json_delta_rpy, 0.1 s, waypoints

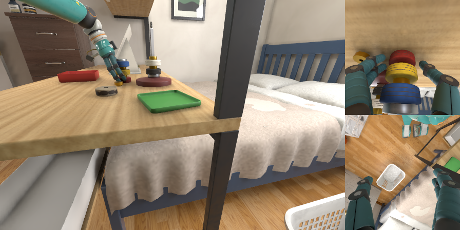R 335 -161 363, 0 0 -100, 0 100 0, 126, tips 0 -75 146, 12 74 147, -12 74 147. L 562 574 22, 29 -32 -90, 74 67 -1, 72, tips 0 45 146, 12 -44 146, -12 -43 147. Base. Head 34 23. Camera 168 52 107, 76 52 -39, 56 -83 0

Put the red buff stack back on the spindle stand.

{"right": {"position": {"x": 0.0, "y": 0.0, "z": -0.5}}, "left": {"rotation": {"roll": 0.0, "pitch": -0.1, "yaw": 0.0}, "grip": 0.48, "thumb": {"thumb_x": 0.0, "thumb_y": -8.0, "thumb_z": 0.0}, "index": {"index_x": 0.0, "index_y": 8.1, "index_z": 0.0}, "middle": {"middle_x": 0.0, "middle_y": 8.0, "middle_z": 0.0}}, "head": {"pan": -0.1, "tilt": -0.1}}
